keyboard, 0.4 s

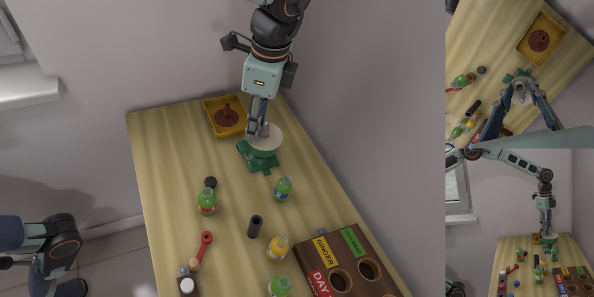R 89 466 421, 0 100 0, 36 0 93, 38. Camera 571, 3 79 61, 100 -4 0

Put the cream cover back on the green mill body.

> r16 s1 x1
